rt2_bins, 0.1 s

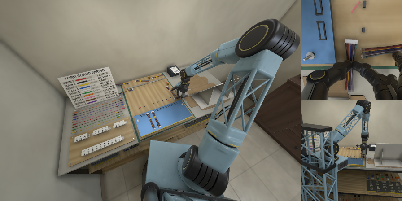R 681 1 38, -2 -1 -100, 91 42 -2, 0, tips 0 -11 176, 30 98 175, 0 9 178, -30 99 175. Base. Head 7 54. Camera 13 212 827, 59 7 -81, 12 -99 0

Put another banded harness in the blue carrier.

0 128 128 135 128 128 128 255 128 128 128 128 127 129 128 128 128 128 127 128 128 128 128 128 128
